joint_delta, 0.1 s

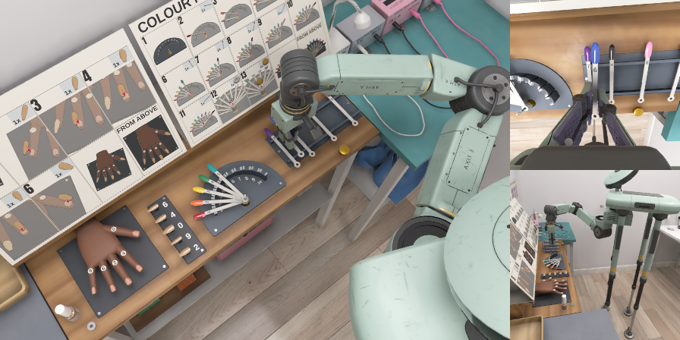R joints 44 105 -74 121 -69 96 -120, 593 128 77, 0 -1 -100, 34 -94 1, 7. Torso joints 554. Base. Camera 109 338 1048, 40 -10 -91, -24 -97 1

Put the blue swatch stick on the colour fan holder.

R427516490499512477585493 B500500500
